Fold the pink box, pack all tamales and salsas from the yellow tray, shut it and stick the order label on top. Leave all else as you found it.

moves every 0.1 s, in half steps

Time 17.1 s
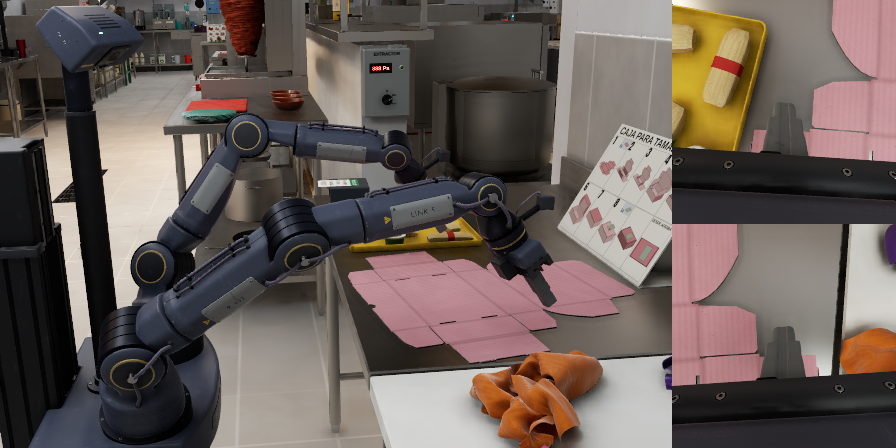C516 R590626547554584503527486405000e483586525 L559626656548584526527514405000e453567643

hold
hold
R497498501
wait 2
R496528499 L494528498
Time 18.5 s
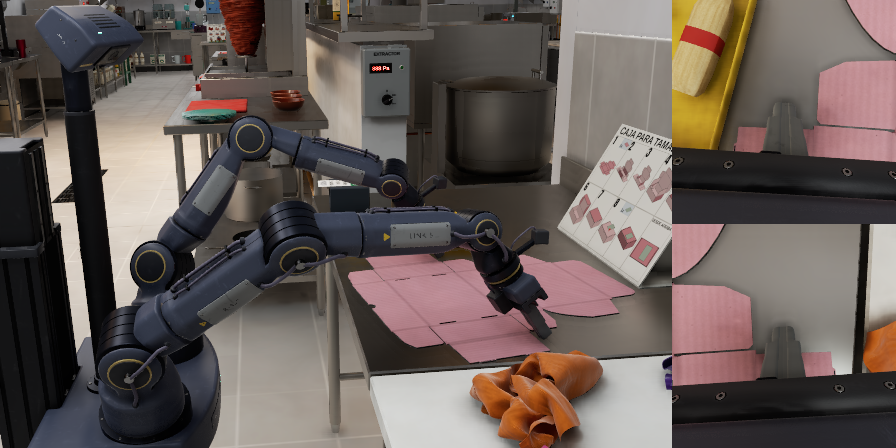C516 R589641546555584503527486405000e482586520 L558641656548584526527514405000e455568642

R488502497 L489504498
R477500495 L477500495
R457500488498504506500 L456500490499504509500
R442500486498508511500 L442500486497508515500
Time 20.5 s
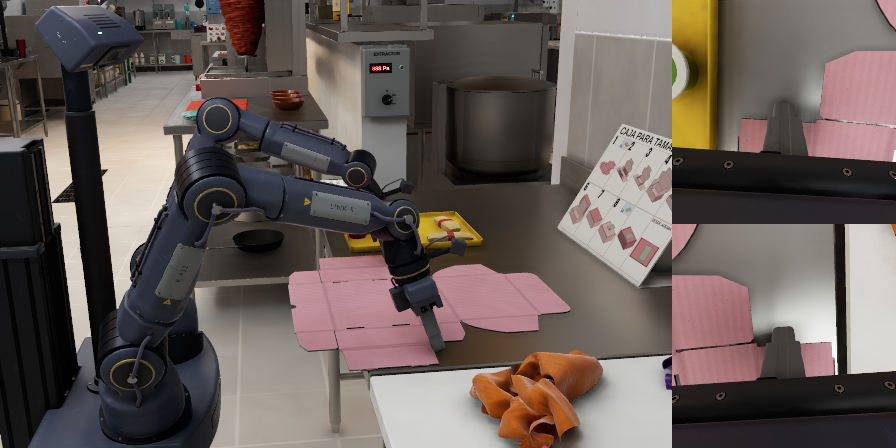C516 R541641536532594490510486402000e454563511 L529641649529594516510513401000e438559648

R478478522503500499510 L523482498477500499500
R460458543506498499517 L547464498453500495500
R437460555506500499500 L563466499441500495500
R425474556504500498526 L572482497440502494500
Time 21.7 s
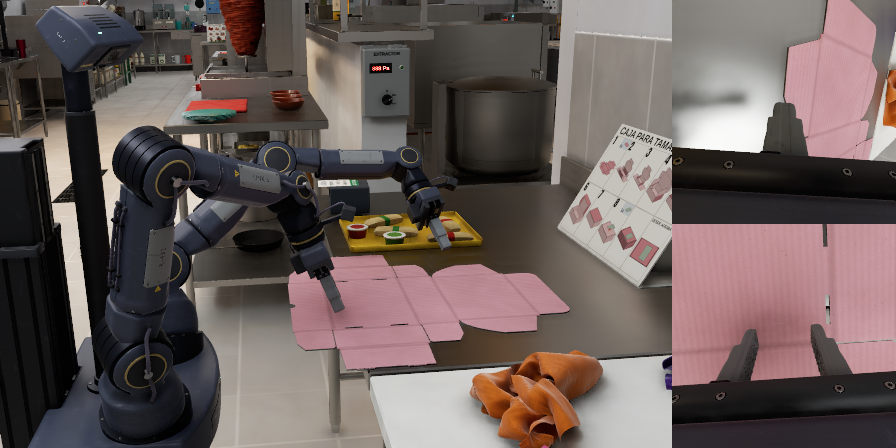C516 R497636575537593501511497401058e434555512 L561634647534569436508430429000e464588668

R421510568507500500500
R429510561506500499500
R455504535
R483500511
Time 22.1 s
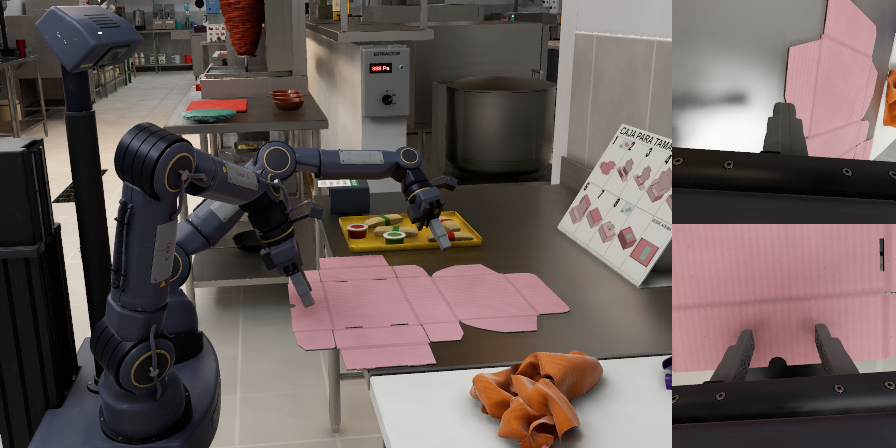C516 R485637585537593503510499401060e434554516 L561634647535569436508430429000e464588668

hold
hold
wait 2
R501500498
hold
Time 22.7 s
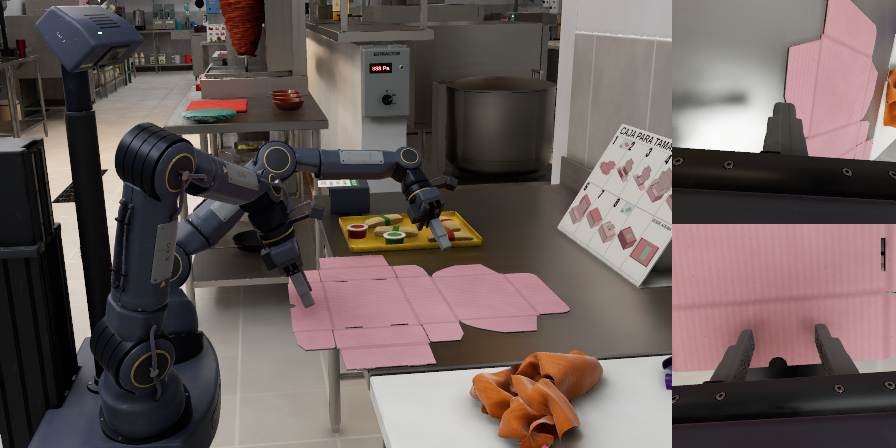C516 R485637585537593504510500401060e434554516 L561634647535569436508430429000e464588668

hold
hold
R497514501
R499526502e517504507
R500528500e519504508
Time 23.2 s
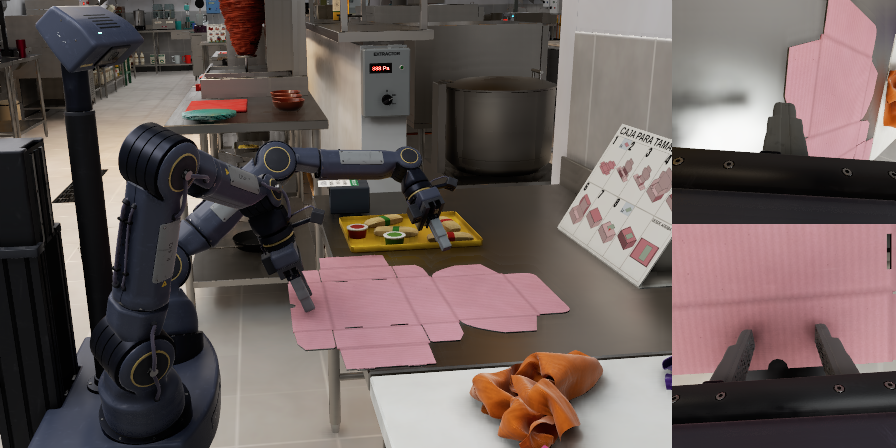C516 R485640585537593503511500401060e436554517 L561634647535569436508430429000e464588668

R498526499
R500526500
R503526499
R504522498
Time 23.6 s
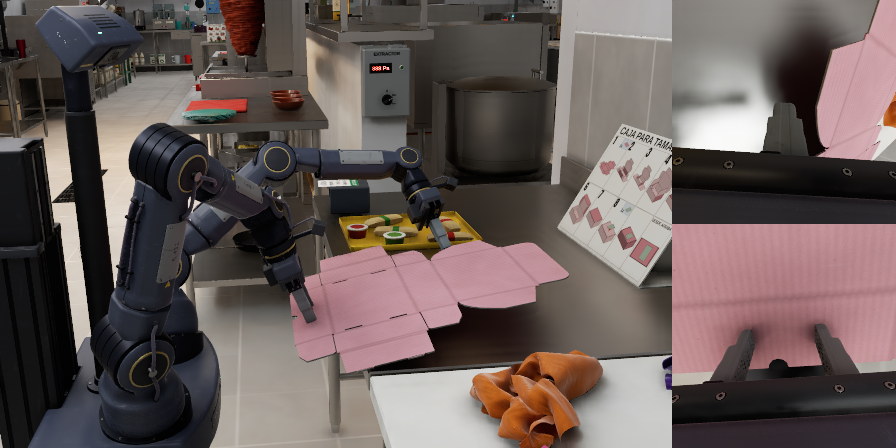C516 R486645585537593504511500401060e438555519 L561634647535569436508430429000e464588668

R503518499 L499498494498500499500
R503510499 L500498478487500498500
R500504500 L501500462475502498500
L503502452469502496500
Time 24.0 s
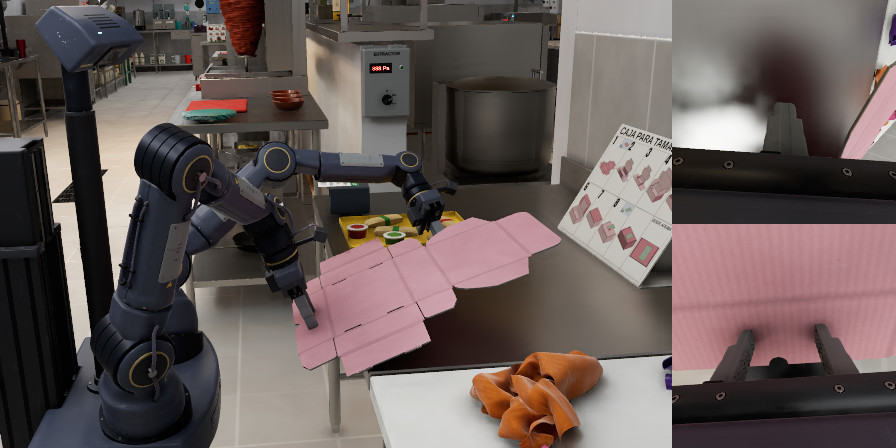C516 R486649585537593504511500401060e440555520 L561634643535562430507424436000e464589669

L503498449469500496500
L502494446469500496500
L500490445469500496500
L497486447468504498500
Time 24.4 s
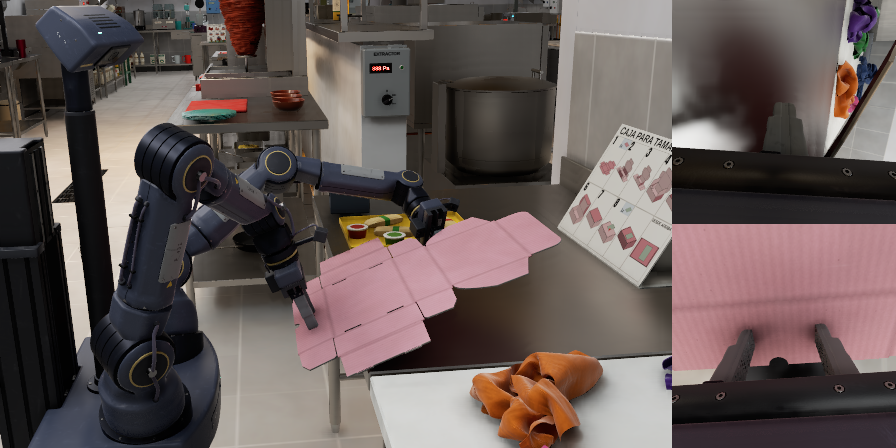C516 R486649586537593504511500401060e440555520 L562634631536543417505411455000e464592673

L495480453468508498500
L492478458469508499500
R500496500501500498509 L493478464472508498500
R504472505502500494500 L494484477481506499500
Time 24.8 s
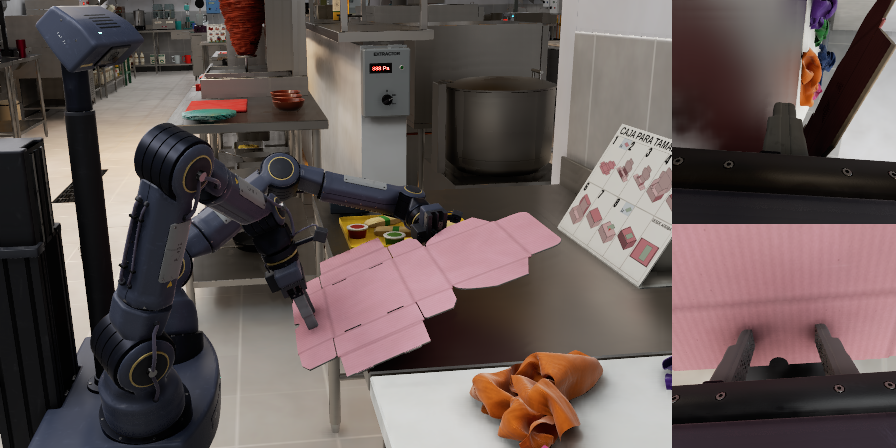C516 R486648586537593504510500401060e440555520 L561629622531523408502403477000e466597675

R511446512502500489521
R526438519502500487500 L497494498
R545444523501500484531 L498496499
R569456526501500481500
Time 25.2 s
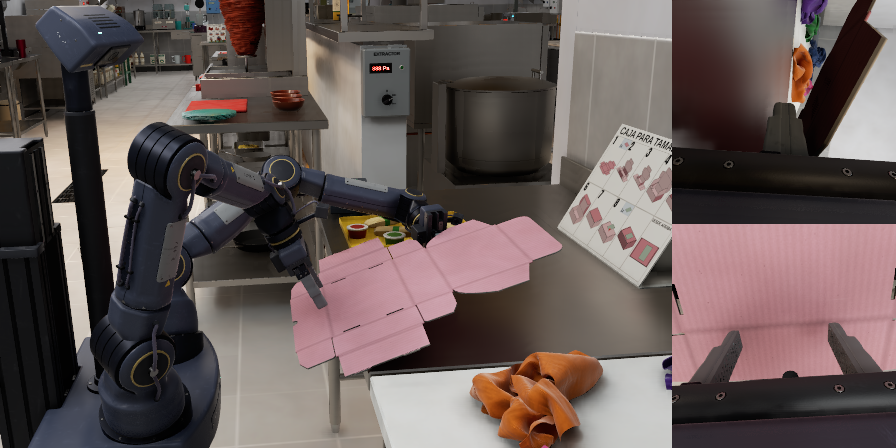C516 R492637589546589505510500401093e438555520 L560629621530520407502402480000e467598675

R589468528502500479516
R593492526503500478500
R589512521504502479500
R559524513503500485500
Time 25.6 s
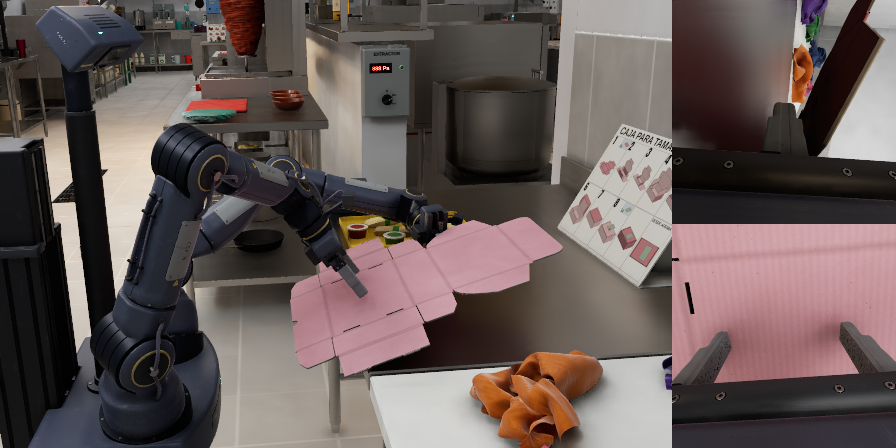C516 R512634595559581506510500400109e445556527 L561629621530520407502402480000e467598675

R526530505
R507530500
R501532498
R498528499
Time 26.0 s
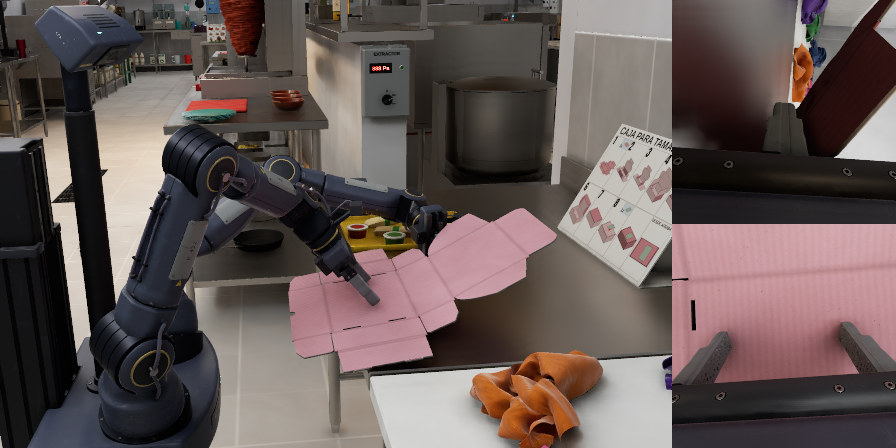C516 R516639596562578506510500401109e448557530 L560629621530520407502402480000e467598675

R498522499
hold
hold
L476494496499512502500
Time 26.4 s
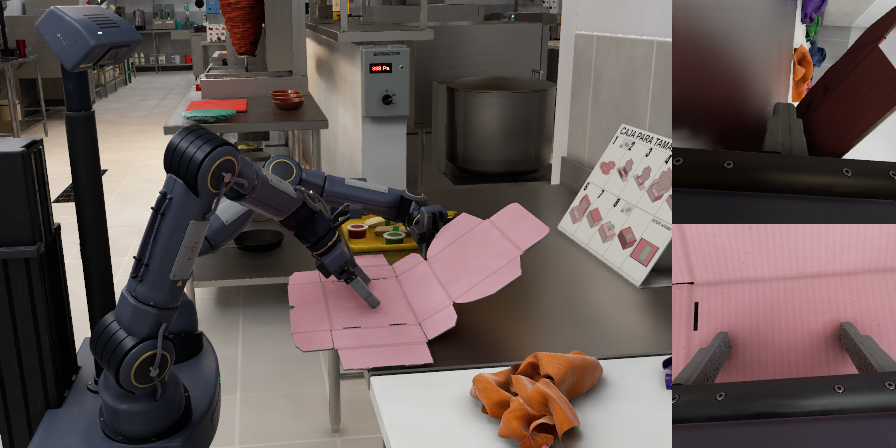C516 R516640596562578506510500401109e448558530 L560629621530520407502402480000e467599675

L455494496495522504500
L446496498497526505500
L443496496497528505500
L442496493495532504500
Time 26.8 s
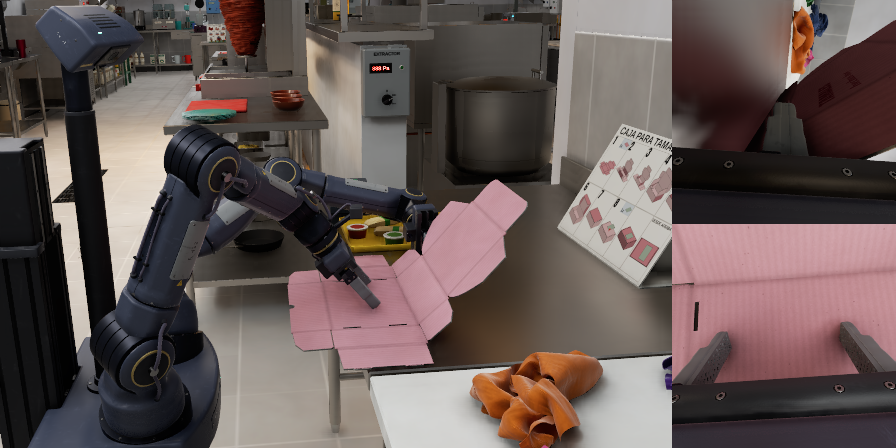C516 R516640596562578506510500401109e448558530 L550628621512518402502402482000e467600676

L442498493494536506500
L443498491497534505500
L445498492498528506500
L447500493501516513500
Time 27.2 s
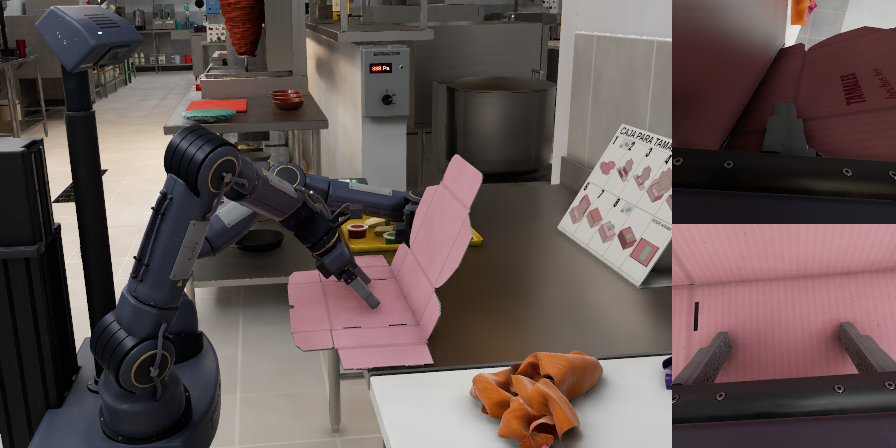C516 R516640596562578506510500401109e448558530 L539627620489514402502401486000e469602675

L450508496506504523500
L457504496512496539500
R497514498500502500500 L464500496517492550500
R497514498501502491500 L466500497519488544500
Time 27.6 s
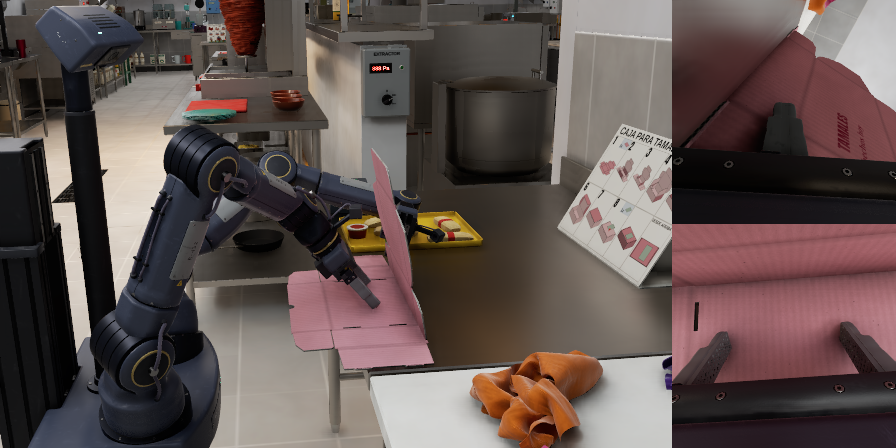C516 R516640596563578507511500401109e448557530 L530628619486519403528407478000e463595676

R497512498501502481500 L469500496518486531500
R495512497501502477500 L474502495518490517500
R489512495503502478500 L479504496517492507500
R477514495501500488500 L483504496514494500500
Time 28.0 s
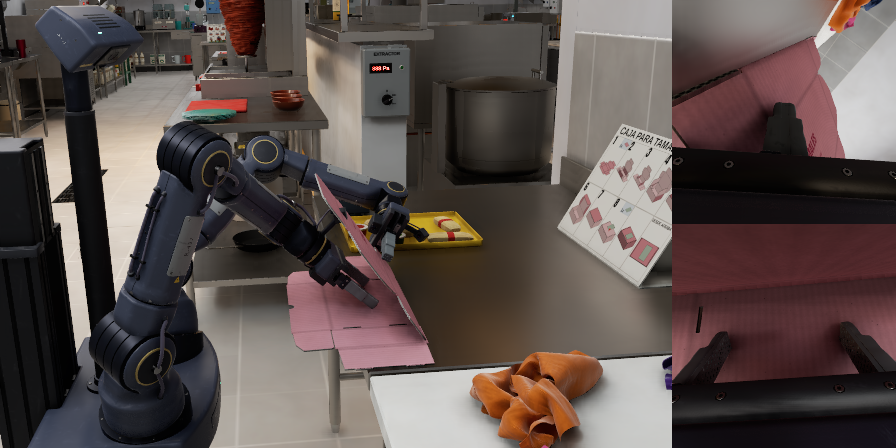C516 R515640596575565508510500401109e445556533 L525629619491529405543415470000e456586675

R468514493499500497500 L485506497514494500500
R467514492 L487506498513494499500
R471514493 L487508498511496498500
R480514494 L489508498509500494500
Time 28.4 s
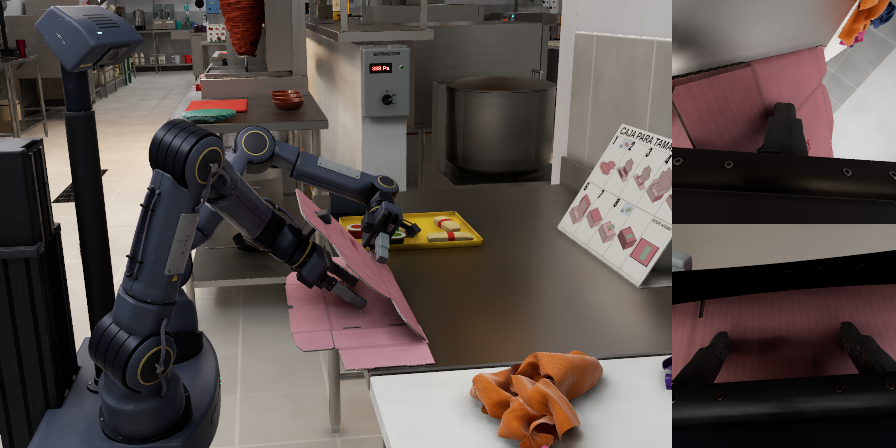C516 R509639596577563508510500401109e442555533 L522630618495538408544418464000e452580674

L491506499508502491500
L494506498506502492500
L497504498501502498500
L510494499488504507500
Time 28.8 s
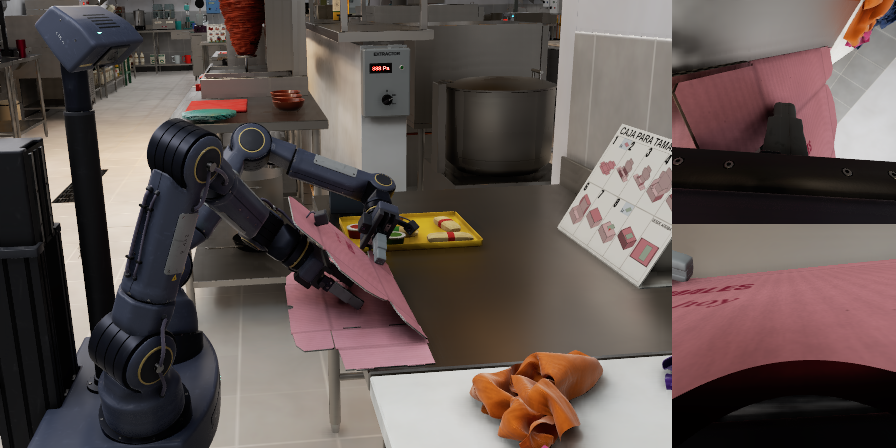C516 R509640595577563508510500401109e442555532 L522631618496541409539417461000e451579674

L525486502475508509500
L538486504467516495500
L544492503467522473500
L542498502473518451500
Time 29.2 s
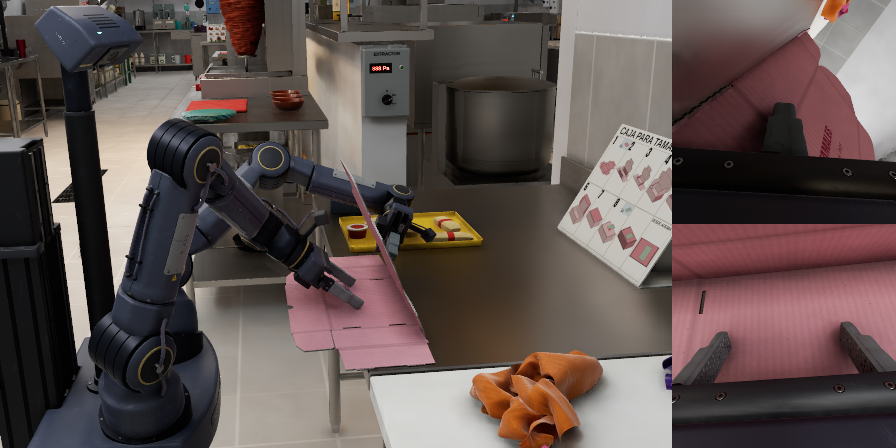C516 R509640595577563508510500401109e442555532 L529628619486521403531408476000e462593676

R492510494499500504470 L541504503479512438500
R461496483498500513500 L540510505493506460500
R429478470498500521460 L538516504508502488500
R412474459497500522460 L530516498513500499500
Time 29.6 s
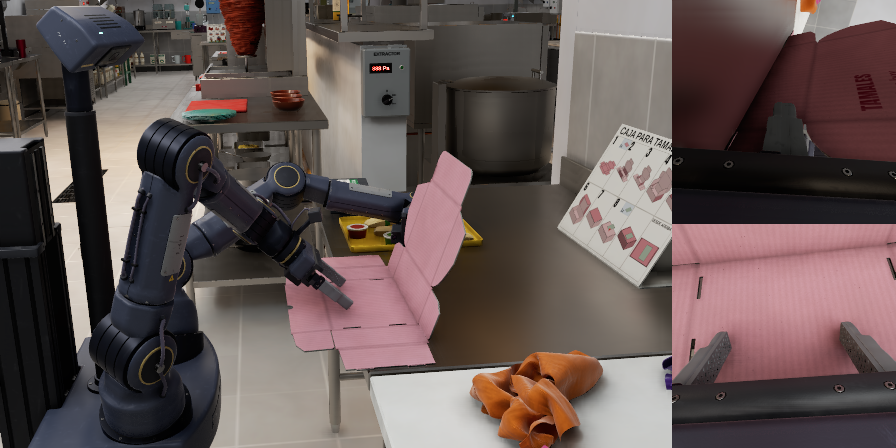C516 R501637592572569507510500401106e437554526 L538630620485519403502402481000e470603674

R405486451496500524460 L523516505514498500500
R403494448498500525460 L515506543523492498500
R404498449498500525460 L507490584531484497500
R406510450495500526460 L502480602535480494500
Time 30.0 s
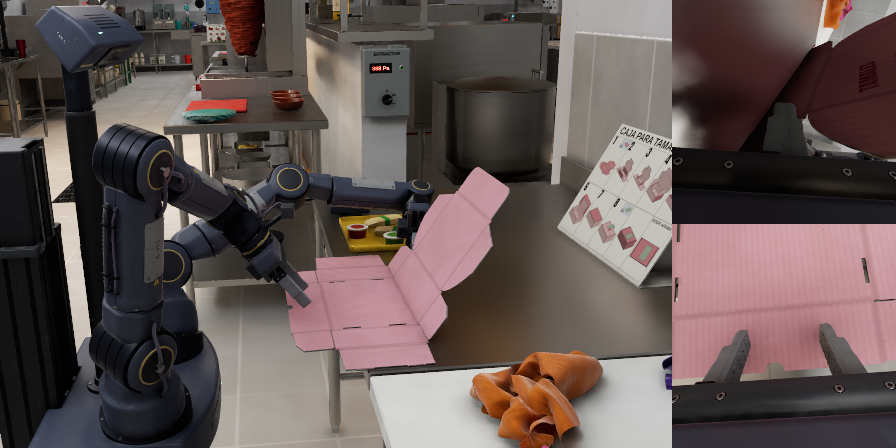C516 R481635582559580506510500401069e425553511 L542631629491535407503406465000e470602673

R416522456496500524460 L496480600537482495514
R450518474499500516460 L464478572544484495500
R481508490500502507460 L430474540549488494531
L412474506552490491500
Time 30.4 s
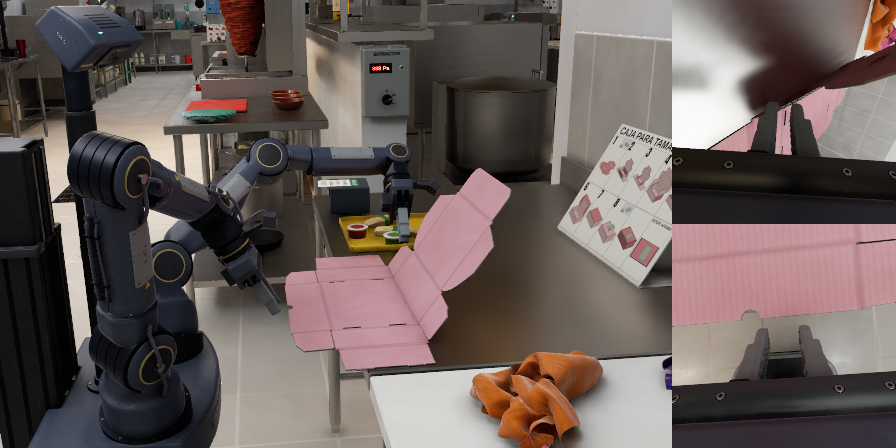C516 R470638577550586505510500400029e420554505 L534626646504562422505422438019e456584674

L415484477553492492527
L439498443549494494500
R499500497 L467508416549494494516
L485514404545494494500
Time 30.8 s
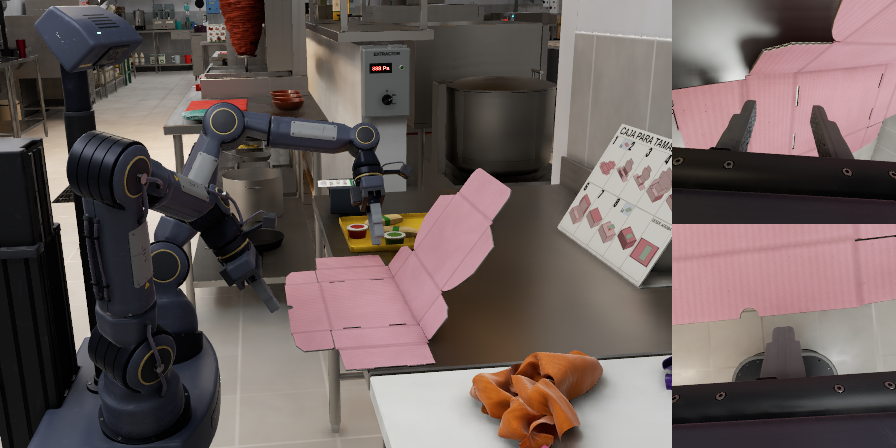C516 R470639576550587505509500400000e420554505 L521626635512586451505450413060e437564664

L487514400545496494515
L486514405542494494500
L488514403542494494515
L488516403542494494500
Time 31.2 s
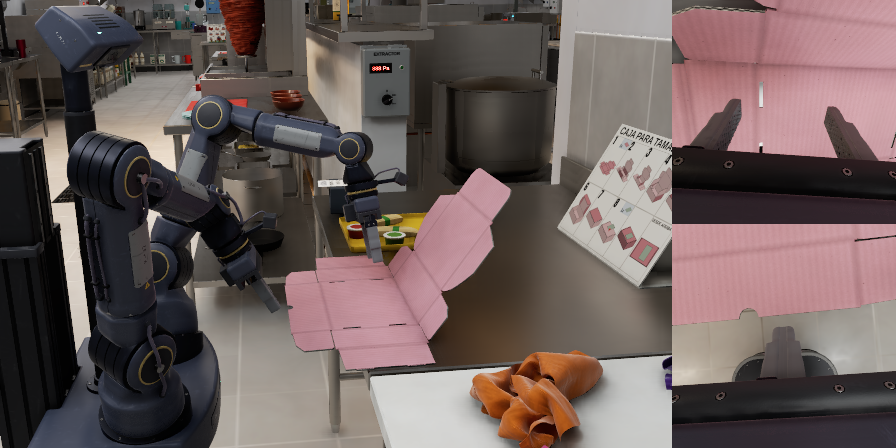C516 R470639576550587505509500400000e420554505 L519629614518597482508481402089e436560652

L487514407540494493500
L492506447525496495500
L496502481
hold
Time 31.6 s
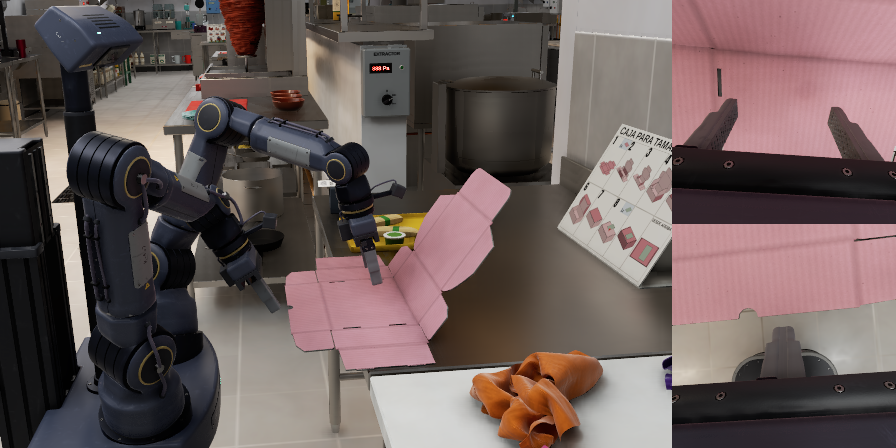C516 R470639576550587505510500400000e420554505 L517631601521598502510500401090e440559641

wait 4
R497498501
hold
hold
hold
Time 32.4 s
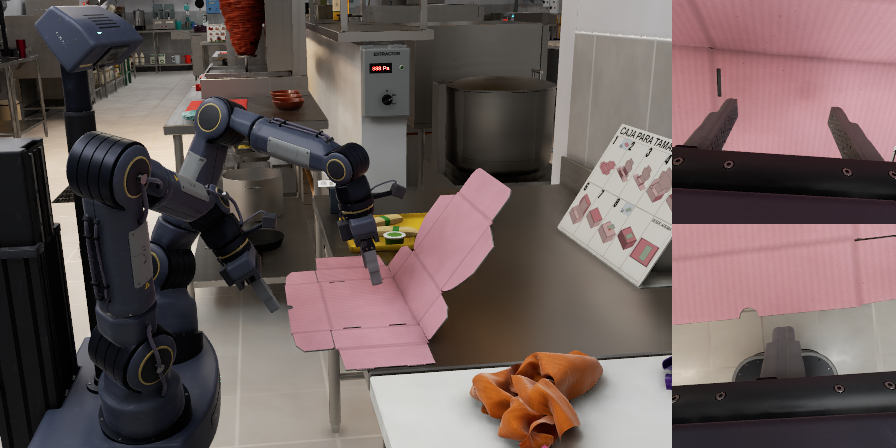C516 R470638576550587505510500400000e420554505 L517632601521598502510500401090e440559641

R503530499500498500500 L497532501
R510558499 L497560501500498500500
R523558501500498500500 L499556502
R529542503 L497532501
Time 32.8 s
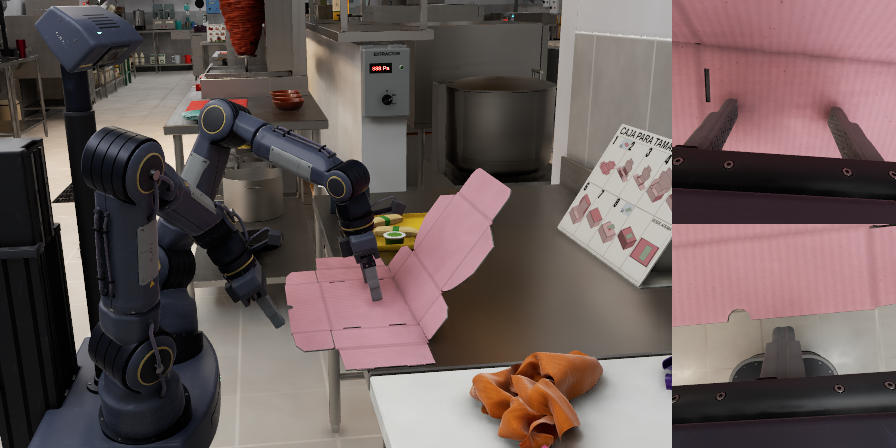C516 R473648576549587505511500401000e425554511 L517641601521598502511500401090e442560640

R523508501 L497514501
R513476502
R508452498
R509444497
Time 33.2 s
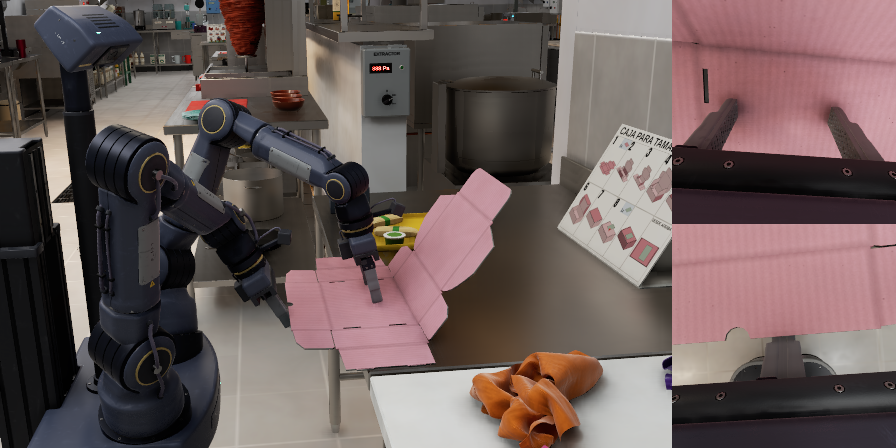C516 R476646576549587506511500401000e425554510 L517641601522598502511500401090e442560640

R518442495506500499500
R529442493512500501500
R537448491516500501500
R544456491517500499500
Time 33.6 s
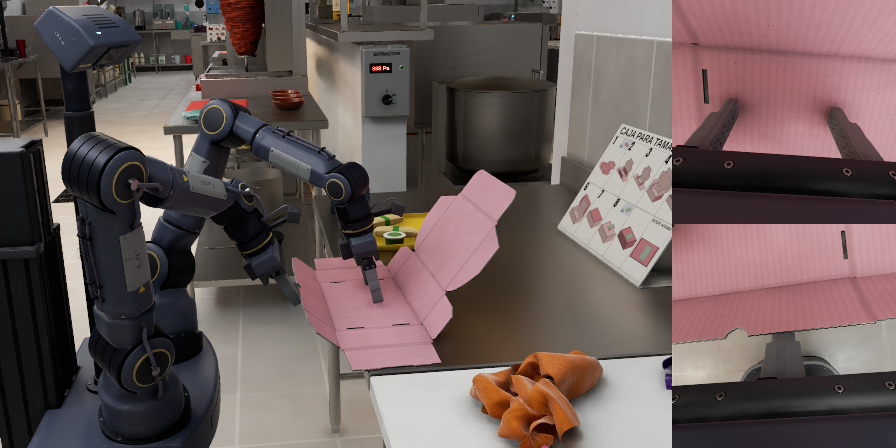C516 R482634575548587512511508401000e419555503 L517641601522597502512500401090e442560640

R545466489517500499500
R547474490518500502500
R548482493519500501500
R549488494519502501500
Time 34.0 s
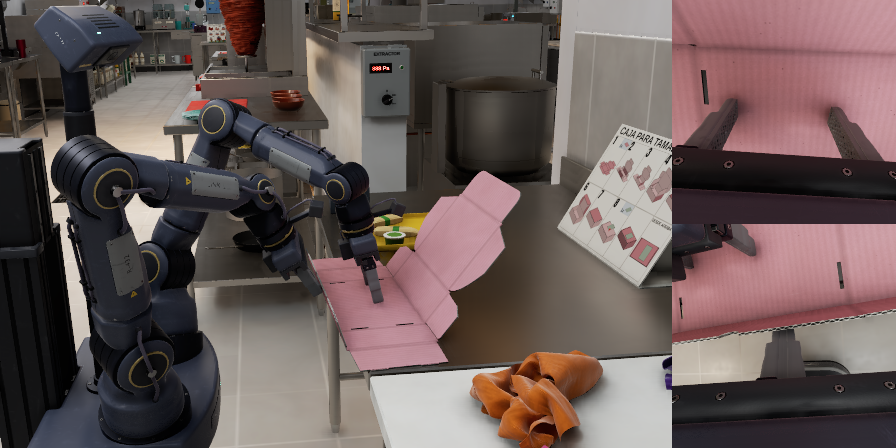C516 R490629573547586522511519402000e417556501 L518641601522597502511500401090e442560640

R552498498514502500500
R550510504
R546520507504500498500
R539526507
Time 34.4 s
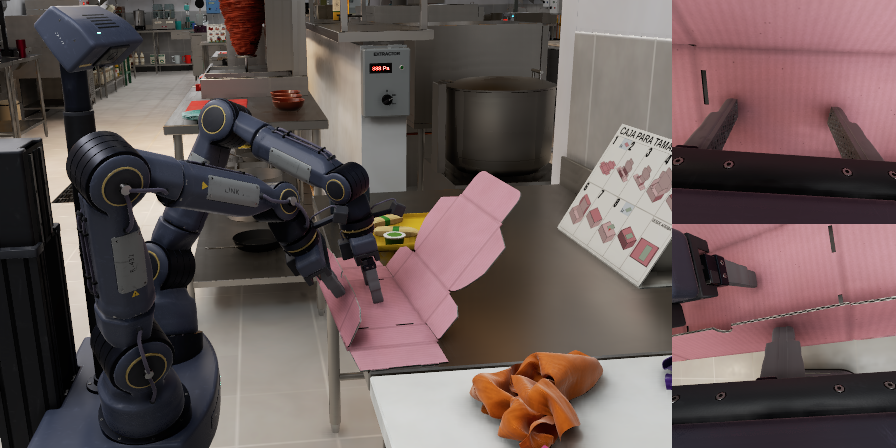C516 R502631573547583530511528405000e422555504 L517641601522597502511500401090e442560640

R527526503
R516522501
R507514500
R501508498
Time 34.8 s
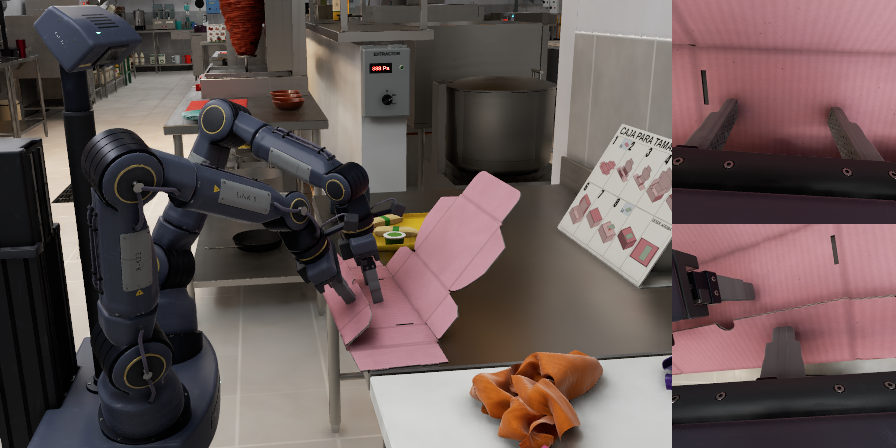C516 R505633574548583530511528405000e425555506 L517641601522597502511500401090e442560640

R487494498
R470478495
R456474495497500501500
R450478496494500501500
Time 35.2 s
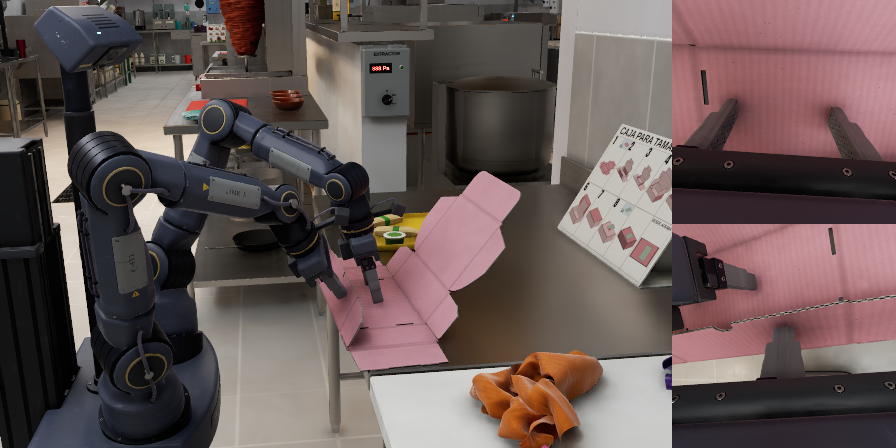C516 R500630573547583529511527404000e420555503 L517641601522597502511500401090e442560640

R447486501490500501500
R446498505484500499500
R450506507482500498500
R458512501487498501500
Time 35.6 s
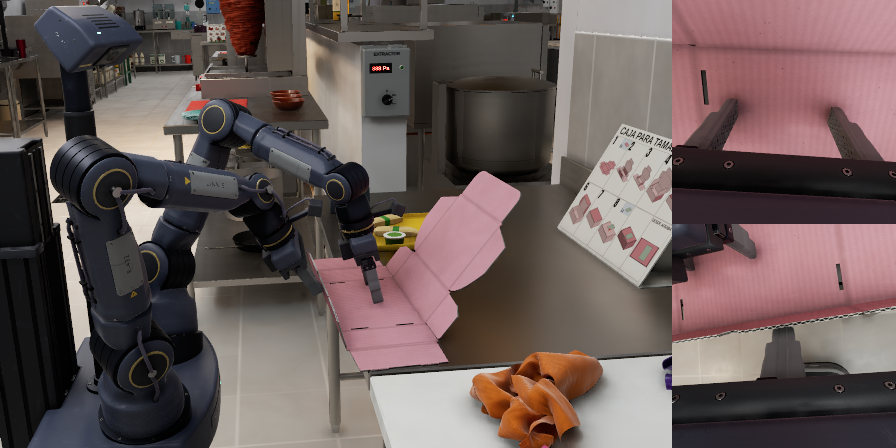C516 R489629573548585521511517402000e416556501 L517641601522597502511500401090e442560640

R471512468508494513500
R480512436532490528500
R487514422543488533500
R489520423546488535500
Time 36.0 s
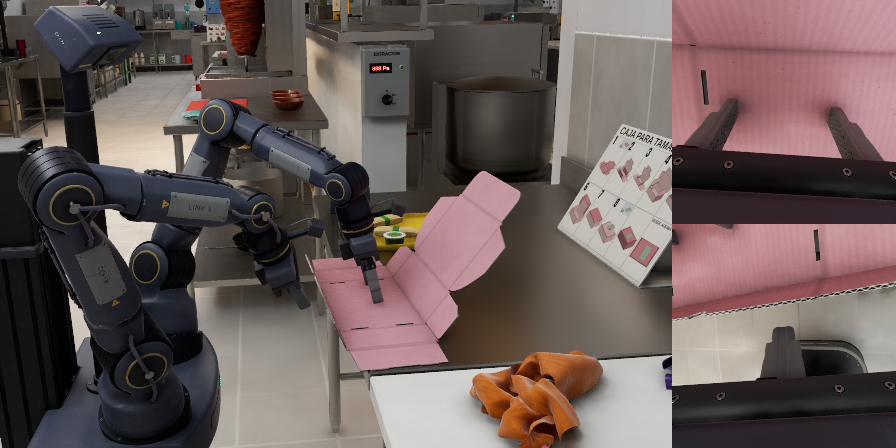C516 R484632562532587538513536408000e405559495 L517641601522597502511500401090e442560640

R489526426546488535500
R490526436542488530500
R492516461525492517500
R498504489
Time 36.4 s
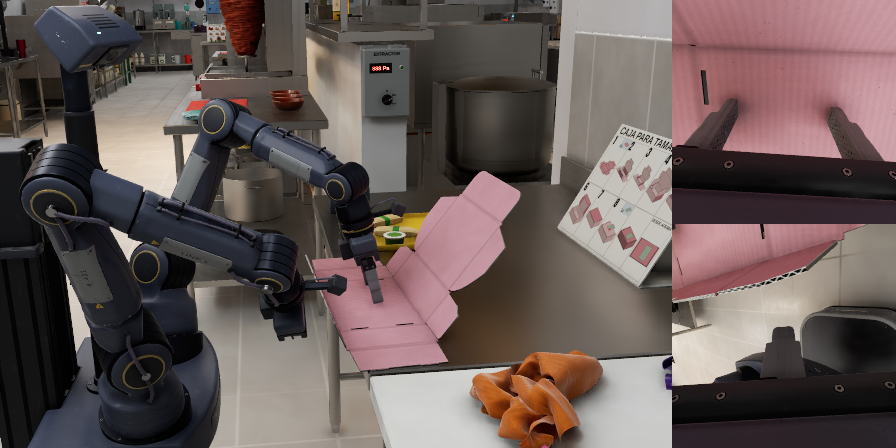C516 R482637548510576565508564424000e407558496 L517641601522598502511500401090e442560640

R500500500500500500500
R499500502500500500500
hold
hold
hold
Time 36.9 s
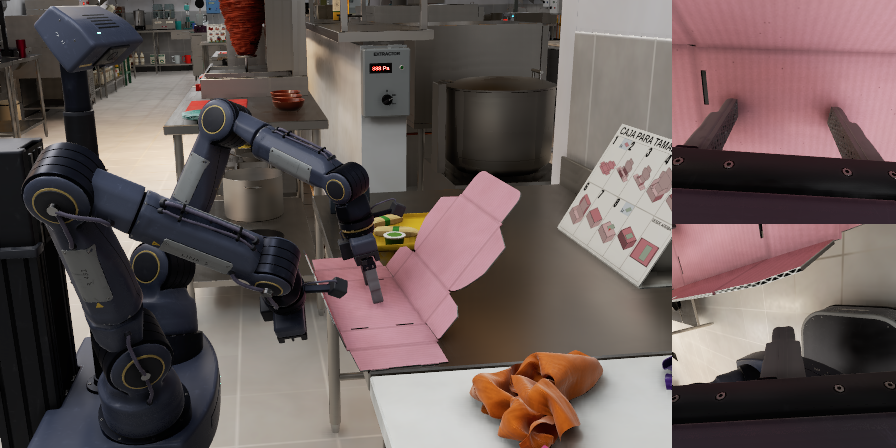C516 R482638548510575565508564424000e408558497 L517641601522597502511500401090e442560640

R499498502
hold
R499498504
hold
R499498502
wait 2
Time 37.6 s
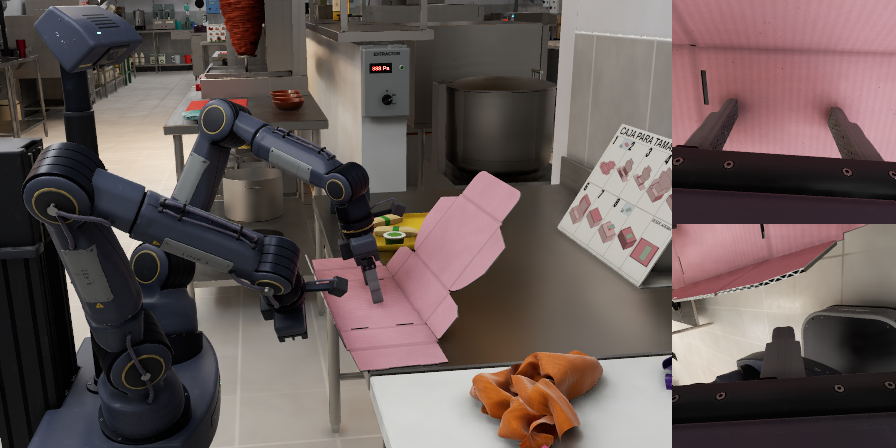C516 R482637548510575565508564424000e408558497 L517641601522597502511500401090e442560640

R555496479500494500500
R608492461500488500500
R605488476499488502500
R576484505499494504500
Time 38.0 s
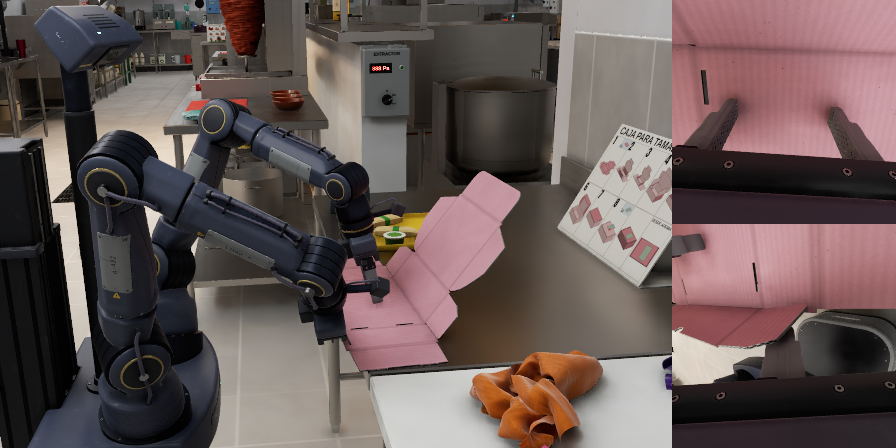C516 R499636543505576565513564424000e426555506 L517641601522598502511500401090e442560640

R557480530499496504500
R547482545498496503500
R533486555499498502500
R520490564501498503500
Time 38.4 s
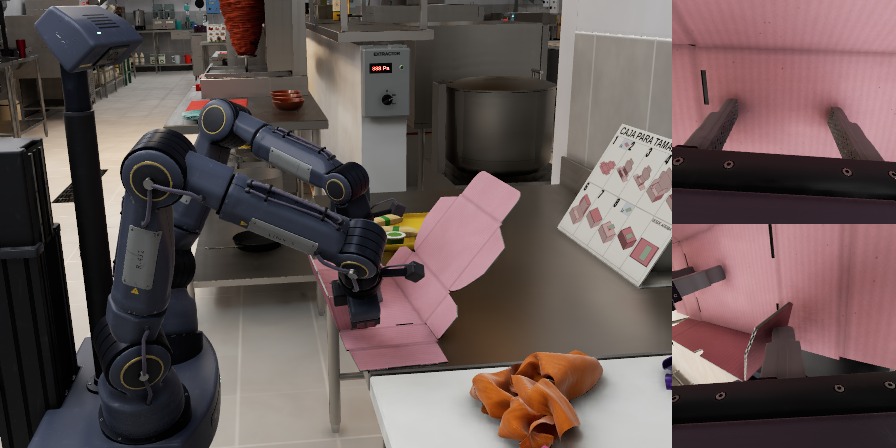C516 R509632551500576565513564424000e437556512 L517641601522598502511500401090e442560640

R503494564499496504500
R489498560499496504500
R478502551501498503500e496496517
R469506547501498503500
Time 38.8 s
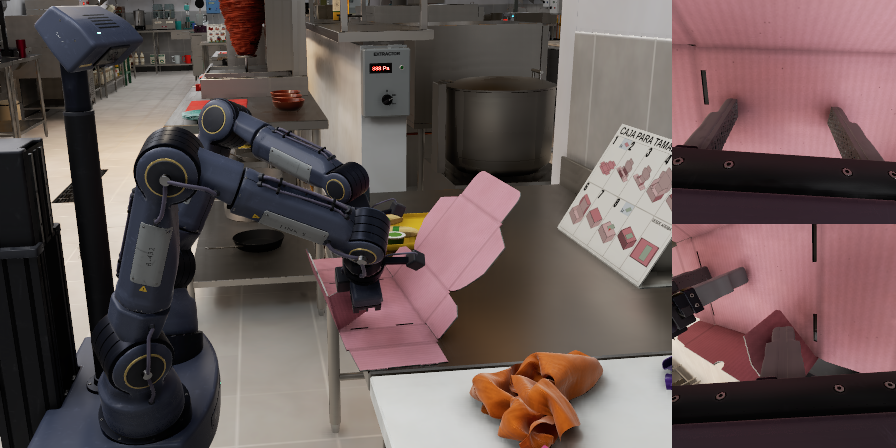C516 R509632563496577564513564424000e439555517 L517641601522598502511500401090e442560640

R464510536499496504500
R463512526
R477508513
R493500503
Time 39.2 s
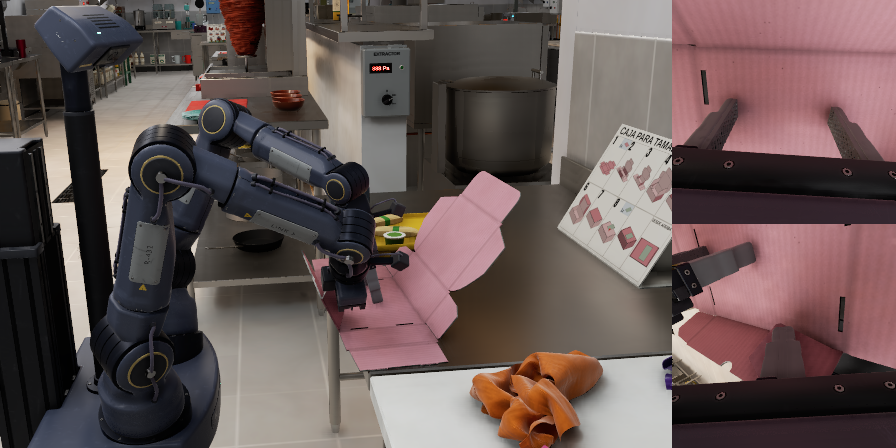C516 R502634570494576564513564425000e437555517 L517641601522598502511500401090e442560640

R520490484
R541486467499502497500
R541486453501504496500
R528492447502506494500
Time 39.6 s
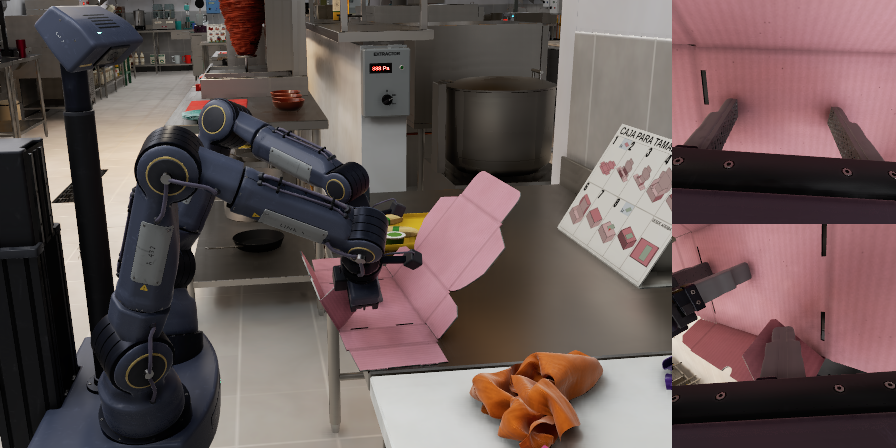C516 R508632563496576564513564424000e439555517 L517641601522598502511500401090e442560640

R514498442502504494500
R509500443497504493500
R535502451482504491500
R565504459466504487500
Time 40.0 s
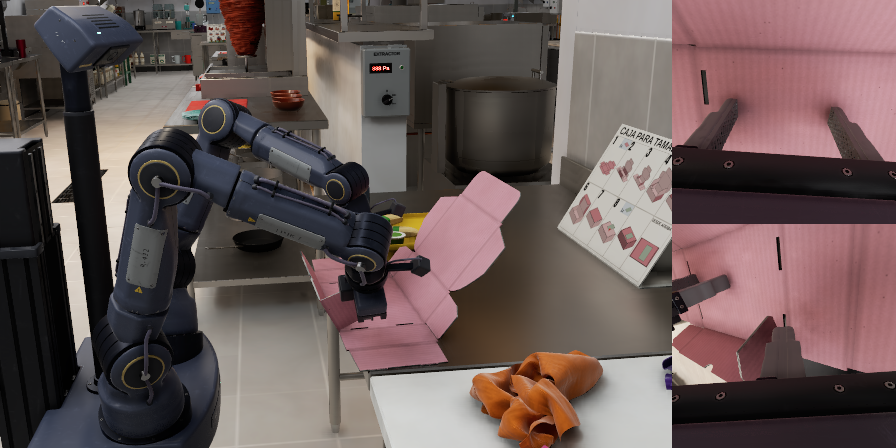C516 R513632551502579561514560421000e439556515 L517641601522598502511500401090e442560640

R581504465458504484500
R584504464456504483500
R584504464456504483500
R586504468456504483500e543514558
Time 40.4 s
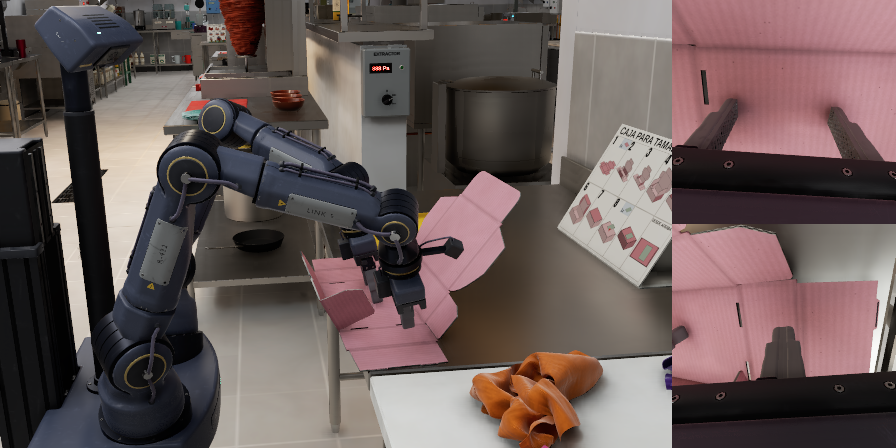C516 R531633543513594533517531406000e448558523 L517641601522598502511500401090e442560640

R585502487470504487500e555524558
R590500505481502492500
R591500515488500497500
R583500524
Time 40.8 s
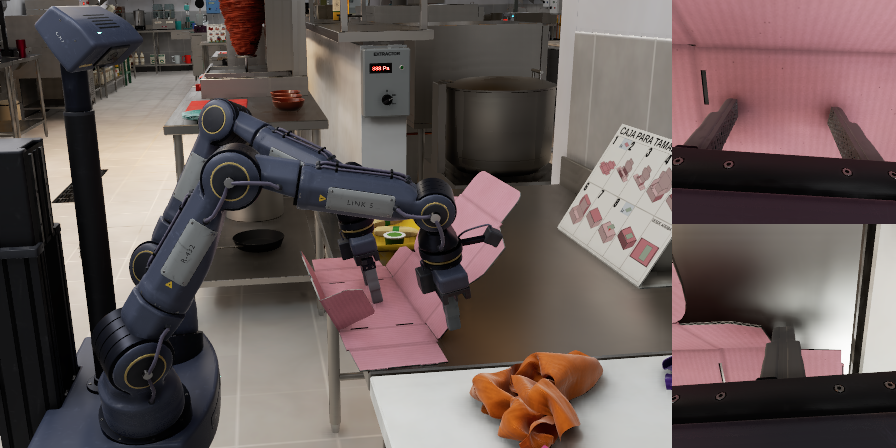C516 R551634542519597516517513402000e462565534 L517641601522598502511500401090e442560640

R552508541513500502500
R516512552531500504500
R487502534525502502500
R465490506510502499500
